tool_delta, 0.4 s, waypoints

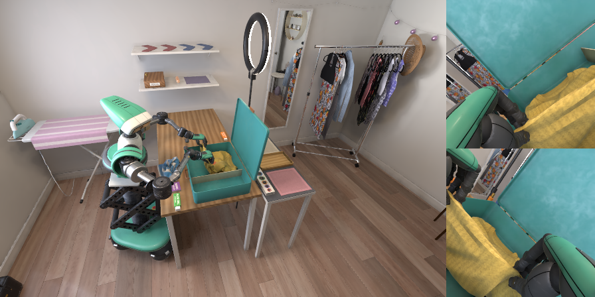R -83 967 1202, 27 94 22, 74 -35 57, 1, tips 18 33 124, 22 50 126, 5 49 126, -12 47 122, -28 49 109. L -133 968 1395, 34 94 8, -91 35 -23, 3, tips 12 -32 124, 22 -49 125, 5 -50 127, -13 -49 122, -28 -49 110. Base. Camera 1895, 1 58 82, 100 -2 0

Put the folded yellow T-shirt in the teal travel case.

R520440524510499500499t502539480i496475487m500488493r500500500l500500500 L501563522489500500497t508460480i496523488m500515491r501501500l500500500 B500500500
